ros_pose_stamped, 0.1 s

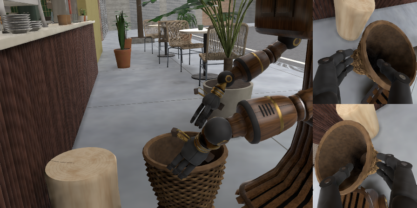R 324 -283 514, 61 19 -77, -16 -92 -36, 57, tips 0 -38 145, 23 37 146, 0 37 146, -23 37 147. L 471 44 513, 32 -63 -71, -62 -70 35, 58, tips 0 39 145, 23 -36 147, 0 -36 147, -23 -36 147. Camera 641 877 988, -11 -95 -30, -99 13 -5
right_pose: {position: {x: 0.3240, y: -0.2834, z: 0.5138}, orientation: {x: -0.930, y: 0.134, z: -0.308, w: 0.148}}
right_gripper: {position: 0.0571}
right_thumb: {thumb_x: 0.0000, thumb_y: -0.0382, thumb_z: 0.1450}
right_index: {index_x: 0.0230, index_y: 0.0370, index_z: 0.1465}
right_middle: {middle_x: 0.0000, middle_y: 0.0366, middle_z: 0.1464}
right_ring: {ring_x: -0.0230, ring_y: 0.0371, ring_z: 0.1466}
left_pose: {position: {x: 0.4711, y: 0.0438, z: 0.5126}, orientation: {x: 0.884, y: -0.270, z: 0.263, w: 0.277}}
left_gripper: {position: 0.0577}
left_thumb: {thumb_x: 0.0000, thumb_y: 0.0390, thumb_z: 0.1451}
left_index: {index_x: 0.0230, index_y: -0.0365, index_z: 0.1467}
left_middle: {middle_x: 0.0000, middle_y: -0.0365, middle_z: 0.1467}
left_ring: {ring_x: -0.0230, ring_y: -0.0365, ring_z: 0.1467}

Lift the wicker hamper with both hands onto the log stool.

right_pose: {position: {x: 0.3239, y: -0.2838, z: 0.5112}, orientation: {x: -0.930, y: 0.141, z: -0.308, w: 0.144}}
right_gripper: {position: 0.0573}
right_thumb: {thumb_x: 0.0000, thumb_y: -0.0388, thumb_z: 0.1449}
right_index: {index_x: 0.0230, index_y: 0.0370, index_z: 0.1461}
right_middle: {middle_x: 0.0000, middle_y: 0.0366, middle_z: 0.1466}
right_ring: {ring_x: -0.0230, ring_y: 0.0371, ring_z: 0.1462}
left_pose: {position: {x: 0.4705, y: 0.0432, z: 0.5102}, orientation: {x: 0.887, y: -0.269, z: 0.258, w: 0.273}}
left_index: {index_x: 0.0230, index_y: -0.0368, index_z: 0.1467}
left_middle: {middle_x: 0.0000, middle_y: -0.0368, middle_z: 0.1467}
left_ring: {ring_x: -0.0230, ring_y: -0.0368, ring_z: 0.1467}
